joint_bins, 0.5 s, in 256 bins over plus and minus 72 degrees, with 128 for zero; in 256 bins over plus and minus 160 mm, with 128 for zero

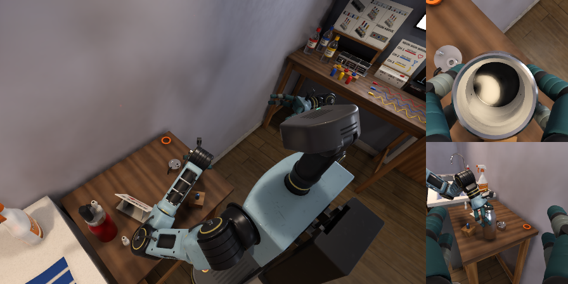R joints -5 27 54 124 -53 100 -134, 323 -305 332, 36 93 -7, 93 -36 4, 112, tips 19 -66 131, 19 66 131, -19 66 131, -19 -66 131. L joints 35 30 -52 130 36 -94 123, 414 31 117, 40 -29 -87, -59 -80 0, 61, tips 19 37 130, 19 -40 131, -19 -40 131, -19 38 131. Torso joints 742. Base. Camera 1 401 951, 43 -46 -77, -63 -77 11

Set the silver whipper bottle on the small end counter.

128 128 128 128 128 128 128 255 128 128 128 128 128 128 128 128 128 128 128 128 126 128 127 127 126 130 128 106 128 128 128 128 128 128 128 128 128 128 128 128 128 128 128 128
